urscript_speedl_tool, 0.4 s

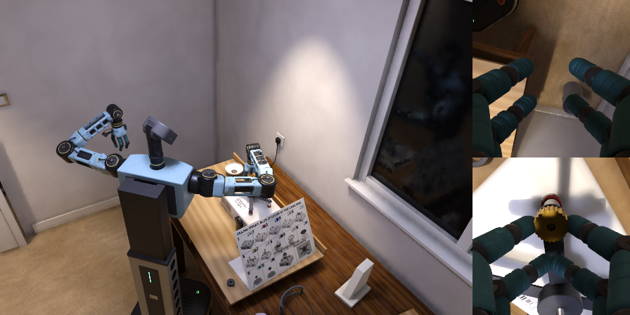R 120 1375 1609, 0 100 0, 99 0 -12, 21, tips 18 -18 130, 19 19 131, -19 5 126, -19 -6 126. L -616 1207 1692, 0 100 0, -70 0 71, 28, tips 19 22 131, 19 -22 131, -19 -21 131, -19 21 131. Base. Camera 1607, 2 60 80, 100 -3 0

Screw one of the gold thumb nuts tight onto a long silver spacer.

speedl(in_tool([0.007, -0.027, 0.000, 0.00, 0.00, 1.54]), a=5) # right
rq_move(241) # right
set_thumb([0.000, 0.000, 0.000]) # right
set_index([0.000, 0.000, 0.000]) # right
set_middle([0.000, 0.000, 0.000]) # right
set_ring([0.000, 0.000, 0.000]) # right
speedl(in_tool([0.000, 0.000, 0.000, 0.00, 0.00, 0.00]), a=5) # left
rq_move(191) # left
set_thumb([0.000, 0.000, 0.000]) # left
set_index([0.000, 0.000, 0.000]) # left
set_middle([0.000, 0.000, 0.000]) # left
set_ring([0.000, 0.000, 0.000]) # left
set_base([0.000, 0.000, 0.000])
